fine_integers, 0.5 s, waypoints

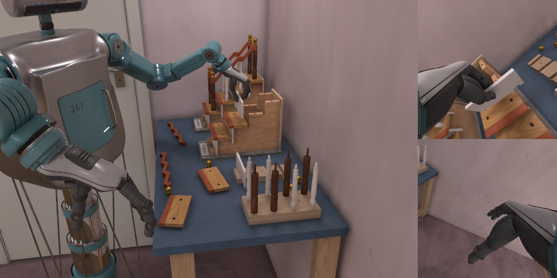R 548 -459 1257, 5 3 -100, 96 26 6, 96, tips 15 -12 123, 21 106 124, 4 106 125. L 424 535 1123, 1 0 -100, -88 -48 -1, 3, tips 15 -37 125, 21 -55 126, 5 -56 125. Base. Camera 863 -806 1597, -36 83 -42, 92 38 -4
54779,-45943,125745,18977,24675,836,9600,1504,-1202,12307,2121,10563,12425,404,10632,12533,42442,53456,112278,-26980,16081,-138,324,1537,-3748,12459,2118,-5514,12610,472,-5630,12537,0,0,0

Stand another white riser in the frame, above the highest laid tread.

54783,-45939,125744,18978,24672,820,9600,1500,-1198,12309,2123,10560,12426,403,10630,12534,42823,58454,108832,-27055,15967,-1,0,1727,-5472,11864,2026,-4320,12179,484,-5205,12316,-6,21,3
